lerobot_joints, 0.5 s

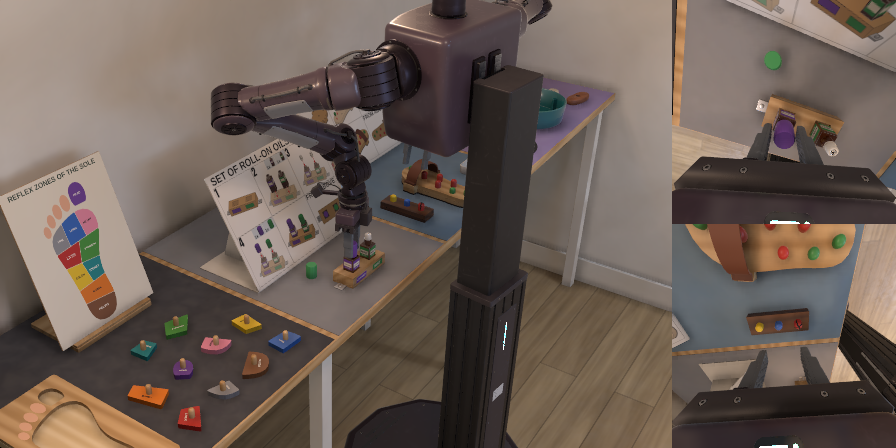R joints 87 79 -122 130 -52 -10 36, 284 -236 152, -3 26 -97, -99 -10 0, 46. L joints 75 34 -130 130 -56 -40 -161, 193 137 89, 0 0 -100, 36 -93 0, 34. Torso joints 922. Base. Camera -953 1505 1196, 57 -65 -50, -75 -66 0
{"right_j1.pos": 86.7, "right_j2.pos": 79.1, "right_j3.pos": -122.0, "right_j4.pos": 129.5, "right_j5.pos": -52.3, "right_j6.pos": -10.3, "right_j7.pos": 36.3, "right_grip.pos": 42, "left_j1.pos": 74.8, "left_j2.pos": 33.7, "left_j3.pos": -130.4, "left_j4.pos": 129.6, "left_j5.pos": -56.3, "left_j6.pos": -40.0, "left_j7.pos": -160.9, "left_grip.pos": 31, "t1.pos": 922.1, "forward.pos": 0.0, "left.pos": 0.0, "turn_left.pos": 0.0}

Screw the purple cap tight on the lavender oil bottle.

{"right_j1.pos": 86.7, "right_j2.pos": 79.1, "right_j3.pos": -122.0, "right_j4.pos": 129.6, "right_j5.pos": -52.3, "right_j6.pos": -10.4, "right_j7.pos": 36.3, "right_grip.pos": 42, "left_j1.pos": 73.5, "left_j2.pos": 34.7, "left_j3.pos": -128.8, "left_j4.pos": 129.4, "left_j5.pos": -57.5, "left_j6.pos": -40.2, "left_j7.pos": -152.6, "left_grip.pos": 32, "t1.pos": 922.1, "forward.pos": 0.0, "left.pos": 0.0, "turn_left.pos": 0.0}
